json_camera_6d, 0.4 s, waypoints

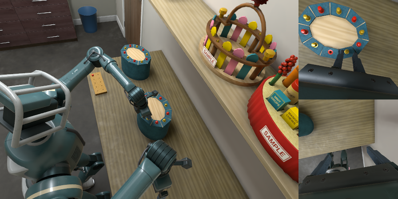R 16 268 641, -7 61 79, 33 76 -56, 110. L -6 83 1040, 25 50 83, 33 76 -56, 27. Base. Camera 1080, 7 -61 -79
{"right": {"position": [0.016, 0.268, 0.641], "rotation": [0.941, -0.221, 0.258, 0.332, 0.760, -0.559], "gripper": 0.110}, "left": {"position": [-0.006, 0.083, 1.040], "rotation": [0.909, -0.417, -0.025, 0.333, 0.759, -0.559], "gripper": 0.027}, "base": [0.000, 0.000, 0.000]}

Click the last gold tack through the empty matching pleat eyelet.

{"right": {"position": [0.016, 0.267, 0.641], "rotation": [0.940, -0.220, 0.259, 0.332, 0.760, -0.559], "gripper": 0.110}, "left": {"position": [-0.005, 0.082, 1.041], "rotation": [0.909, -0.416, -0.024, 0.333, 0.760, -0.558], "gripper": 0.020}, "base": [0.000, 0.000, 0.000]}
